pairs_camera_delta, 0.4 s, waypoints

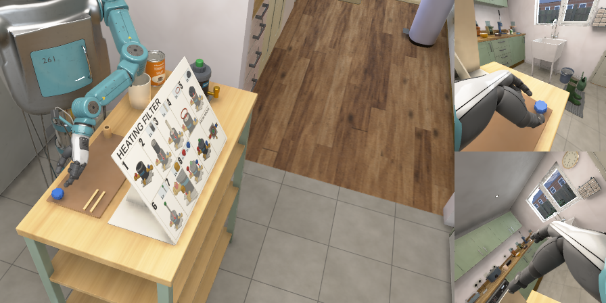R -716 -273 1050, 98 17 2, -9 59 -80, 96, tips 15 -12 123, 21 106 124, 4 106 125. L -498 76 1363, -59 77 23, -58 -61 54, 32, tips 15 -15 124, 15 -79 125, 6 -44 74. Base. Camera 1126, 8 -71 -70

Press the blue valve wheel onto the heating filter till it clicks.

R: position x=+1 y=-1 z=+0 rotation rx=+0.0 ry=+0.0 rz=-0.1 | L: position x=-2 y=+15 z=-13 rotation rx=-0.5 ry=-0.2 rz=-0.2 grip=+1 thumb thumb_x=+0 thumb_y=+0 thumb_z=+0 index index_x=+0 index_y=-1 index_z=+0 middle middle_x=+0 middle_y=+0 middle_z=+0 | base forward=+0 left=+0 turn_left=+0.0
